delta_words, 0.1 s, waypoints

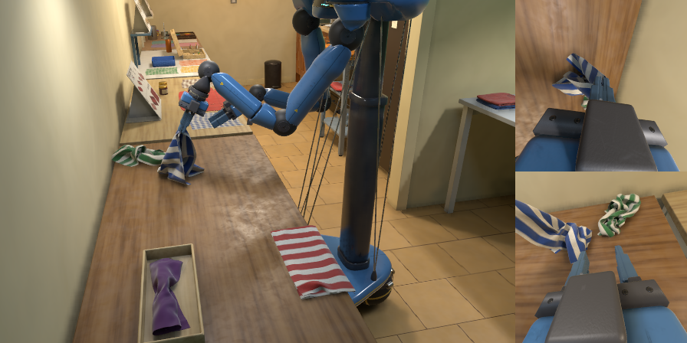R -198 573 1734, -84 47 -25, -29 0 96, 50. L -280 504 1462, -47 87 -16, -86 -49 -12, 2. Base. Camera 1540, -1 42 91, 100 2 0

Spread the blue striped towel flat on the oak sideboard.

R near 1 L left 3 up 25 near 1 tipnear 5 cw 6 tipleft 4 close 2 B500500500
